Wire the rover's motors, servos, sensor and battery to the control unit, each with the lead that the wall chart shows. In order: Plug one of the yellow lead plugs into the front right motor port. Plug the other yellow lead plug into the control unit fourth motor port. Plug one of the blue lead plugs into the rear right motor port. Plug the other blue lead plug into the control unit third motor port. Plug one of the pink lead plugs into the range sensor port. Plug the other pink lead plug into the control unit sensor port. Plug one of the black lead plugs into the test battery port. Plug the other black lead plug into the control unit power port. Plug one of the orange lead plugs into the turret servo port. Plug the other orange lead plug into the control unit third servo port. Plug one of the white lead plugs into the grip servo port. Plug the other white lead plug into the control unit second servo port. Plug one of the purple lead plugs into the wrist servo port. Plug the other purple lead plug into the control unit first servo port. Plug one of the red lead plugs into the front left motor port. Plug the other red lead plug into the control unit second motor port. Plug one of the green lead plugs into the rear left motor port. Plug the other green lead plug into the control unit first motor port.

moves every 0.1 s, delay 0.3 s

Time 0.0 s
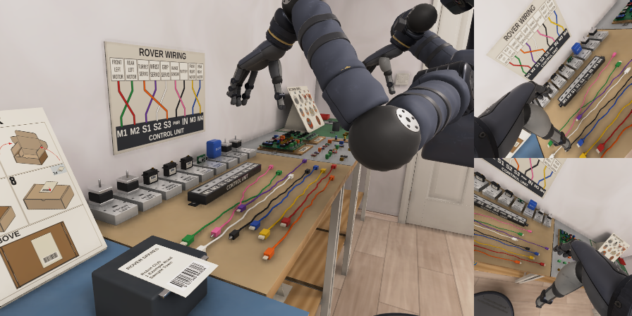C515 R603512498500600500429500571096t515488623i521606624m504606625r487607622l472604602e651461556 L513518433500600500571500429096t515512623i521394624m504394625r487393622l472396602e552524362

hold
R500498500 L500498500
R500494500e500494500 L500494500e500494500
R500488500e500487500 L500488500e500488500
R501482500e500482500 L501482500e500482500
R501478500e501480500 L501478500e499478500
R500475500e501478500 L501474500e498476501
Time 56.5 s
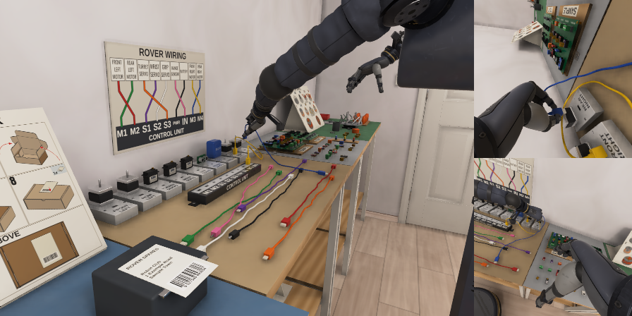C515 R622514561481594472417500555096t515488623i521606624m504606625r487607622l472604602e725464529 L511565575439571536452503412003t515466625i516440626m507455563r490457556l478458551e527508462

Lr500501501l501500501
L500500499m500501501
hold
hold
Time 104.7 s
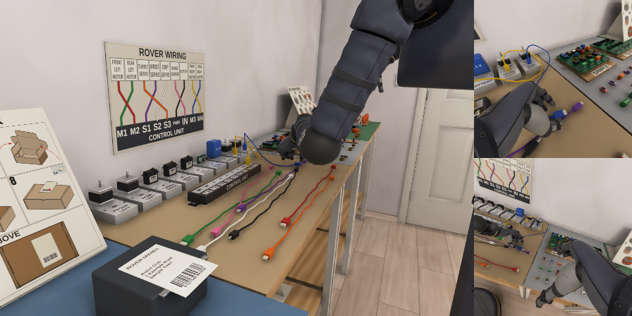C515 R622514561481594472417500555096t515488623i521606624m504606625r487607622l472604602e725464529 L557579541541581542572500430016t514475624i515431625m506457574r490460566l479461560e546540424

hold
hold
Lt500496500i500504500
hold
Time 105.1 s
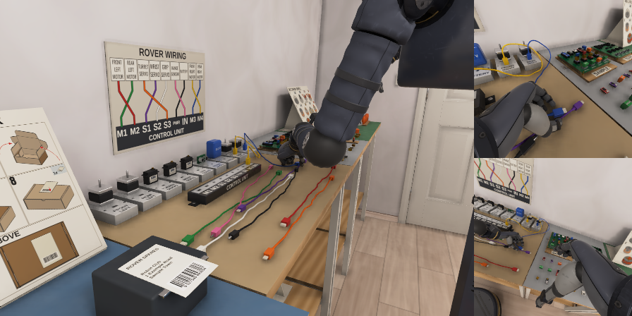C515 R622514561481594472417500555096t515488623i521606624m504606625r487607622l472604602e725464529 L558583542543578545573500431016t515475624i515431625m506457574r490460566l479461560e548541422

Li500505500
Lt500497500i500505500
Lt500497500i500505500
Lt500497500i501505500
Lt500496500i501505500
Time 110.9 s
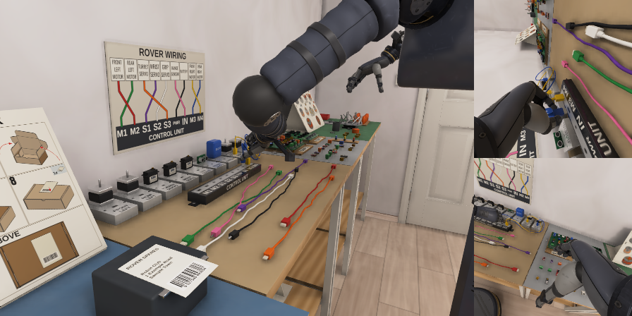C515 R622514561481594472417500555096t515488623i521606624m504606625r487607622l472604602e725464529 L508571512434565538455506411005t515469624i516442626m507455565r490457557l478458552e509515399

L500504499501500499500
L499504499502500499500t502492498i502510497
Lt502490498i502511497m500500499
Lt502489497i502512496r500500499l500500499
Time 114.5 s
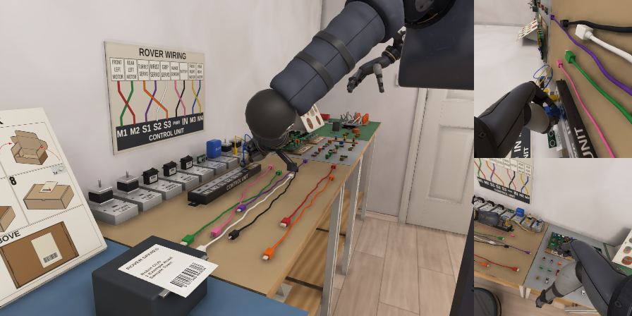C515 R623514561481594472417500555096t515488623i521606624m504606625r487607622l472604602e725464529 L508576512433564537459509409002t512466624i516442626m507455563r489457556l478458551e514521398

L497505499497503500500t500501500i500499500
L498503500497502500500t501503500i500498500
Lt501504500i500498499
L500499500t501506500i500495499m500500502r500501502l500501501
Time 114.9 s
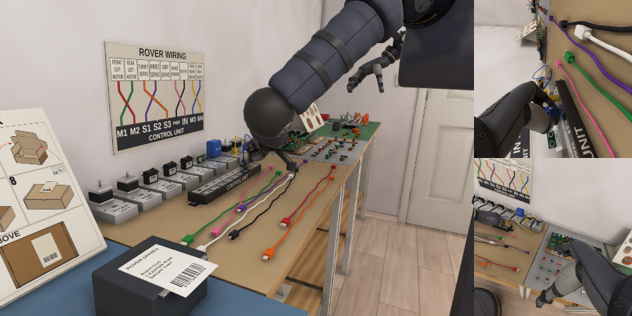C515 R623514561481594472417500555096t515488623i521606624m504606625r487607622l472604602e725464529 L508577512433565537458508410004t511466624i515439627m507455563r489457556l478458551e514520399

L504494497500501501500t502503500i500495499m500503504r500500504l500500503
L510487495m500501504r500501504l500501503
L519476490499501501500t502500500i499500500m500502505r501503504l501502506
L526466485497501501500m500502504r501502504e488484492
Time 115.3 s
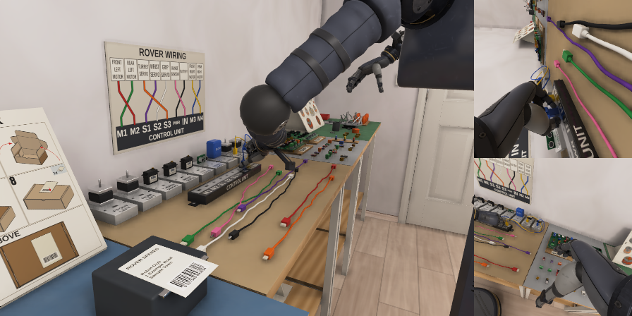C515 R622514561481594472417500555096t515488623i521606624m504606625r487607622l472604602e725464529 L508577512434566536457506410011t512472624i515435625m507455564r490458557l478459552e512519399

L530458478496503500500i500501500m500501504r500501505l500500503e484477489
L527456470495505498500l501500502
L512462456492510494500t500500501i500501500
L497473446490515490500m499499502r500500501
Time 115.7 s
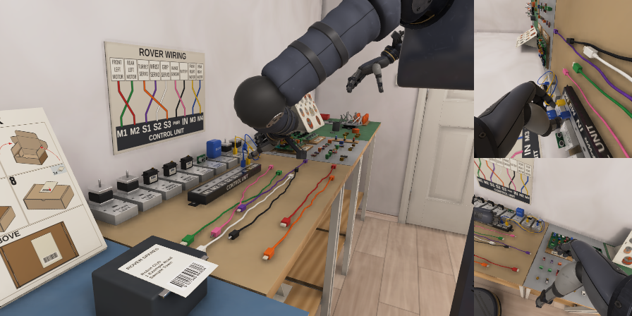C515 R622514561481594472417500555096t515488623i521606624m504606625r487607622l472604602e725464529 L518563505434566536454503411011t515472624i515434625m507458571r490460564l478461558e508512395

L488484454491515490500
L488492467493511492500
L489496476494509494500m500499501
L489497477495508494500
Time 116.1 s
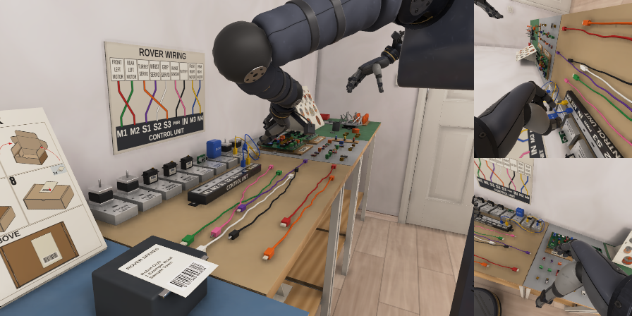C515 R622514561481594472417500555096t515488623i521606624m504606625r487607622l472604602e725464529 L521551488446575538441498420011t514472625i515434625m506457573r490460566l479461559e500494384

L488497477495508494500
L488498477495508495500
L489498478495508496500
L490499478494507496500
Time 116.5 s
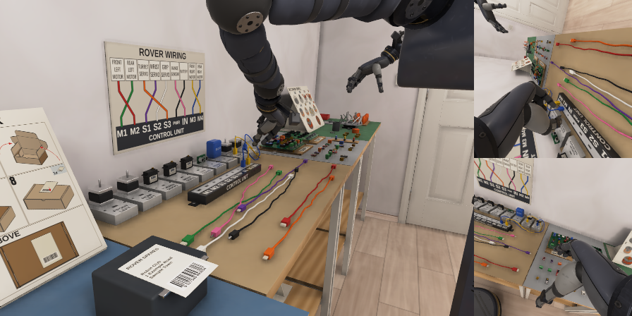C515 R622514561481594472417500555096t515488623i521606624m504606625r487607622l472604602e725464529 L516550476460584538429498430012t515472625i515434625m506457574r490460566l479461560e499473373

L491499479494507496500
L491498479495508496500
L489499475493509495500
L483500461489514493500
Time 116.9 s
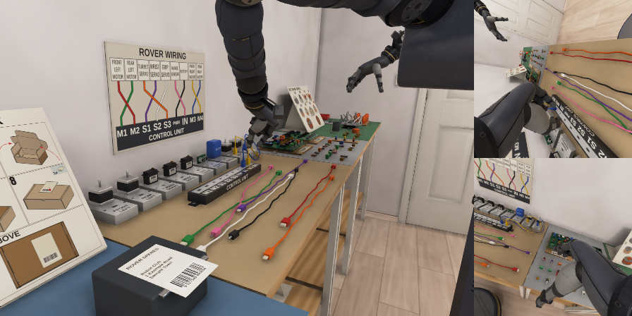C515 R622514561481594472417500555096t515488623i521606624m504606625r487607622l472604602e725464529 L512549466469588535422497438012t514472625i515434625m506456574r490460566l479461559e501466368

L477500447485520491500
L474501441484522491500
L474505441482522492500
L475511441481522494500
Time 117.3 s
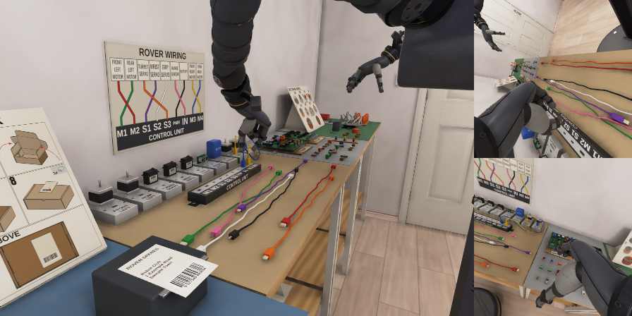C515 R622514561481594472417500555096t515488623i521606624m504606625r487607622l472604602e725464529 L507549453481594528413496452012t515472625i515434625m506456574r490460566l479461560e503462365

L476516442481521496500
L477522443481521497500
L478527447481519498500
L484533459485515499500
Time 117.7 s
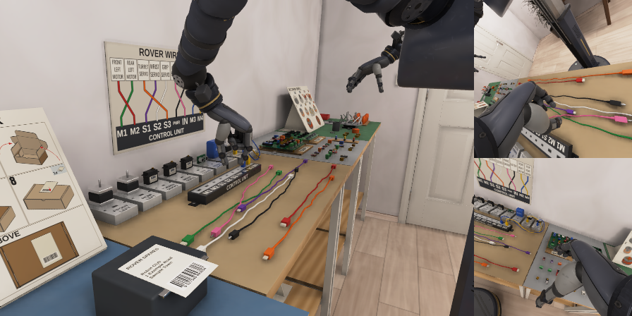C515 R622514561481594472417500555096t515488623i521606624m504606625r487607622l472604602e725464529 L497552427497600508402498483012t515472625i515434625m506456574r490460566l479461560e503462364

L489536473490510500500
L495534487494506501500
L498526496e496513511
L501514499e497505507
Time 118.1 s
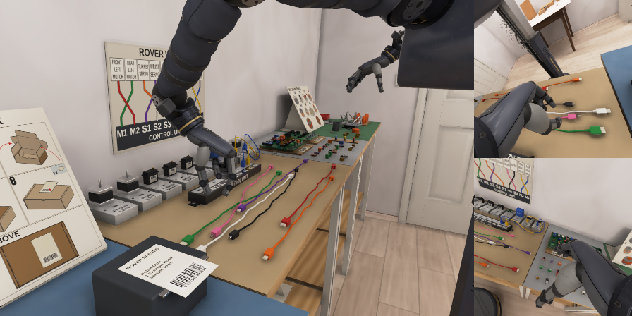C515 R622514561481594472417500555096t515488623i521606624m504606625r487607622l472604602e725464529 L489564407500599486400500507012t515472625i515434625m506456574r490460566l479461560e501468369

L500504500
hold
hold
L502502502492504502500t501503500i500497500
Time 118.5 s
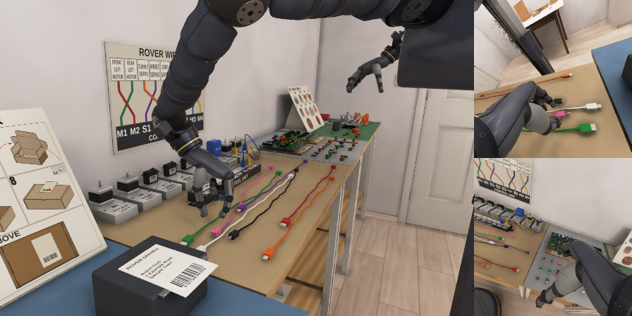C515 R622514561481594472417500555096t515488623i521606624m504606625r487607622l472604602e725464529 L488573405498599483401500510012t515472625i515434625m506456574r490460566l479461560e499474374

L504504504483508504500
L506507507477512505500
L506508508473513506500
L506511507473513507500
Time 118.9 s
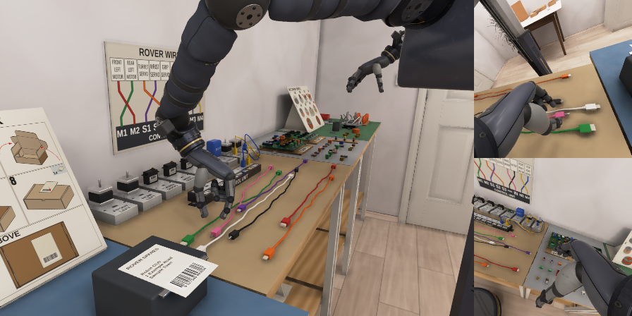C515 R622514560481594472417500555096t515488623i521606624m504606625r487607622l472604602e725464529 L489574405494596472401499516015t515474625i515432625m506456574r490460566l479461560e498477377

L505514505476512507500
L503518503483509505500
L502519501490506504500
L501513499495503502500
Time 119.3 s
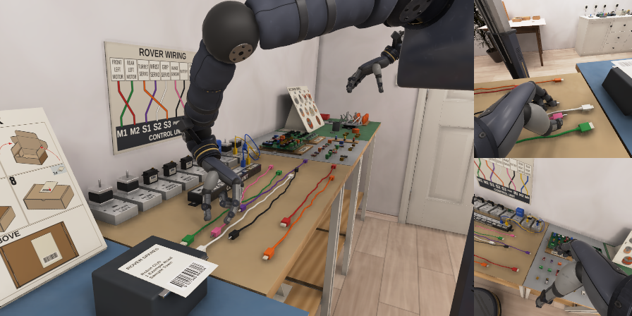C515 R622514561481594472417500555096t515488623i521606624m504606625r487607622l472604602e725464529 L490578407478578442406499535016t515475625i515432625m506456574r490460566l479461560e496489392

hold
hold
Lt499500500
hold
